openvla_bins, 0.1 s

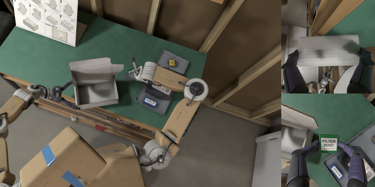R -44 -112 1189, -27 -11 96, 91 -36 21, 48, tips 0 -31 146, 0 35 146. L -367 10 1239, 78 7 63, -20 -92 34, 126, tips 0 85 138, 0 -83 140. Base. Camera 1230, 9 -36 -93

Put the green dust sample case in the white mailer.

109 134 128 123 129 123 68 128 128 128 128 128 128 128 128 128 128 128 128 255 128 128 128 128 128 128 128 128 128
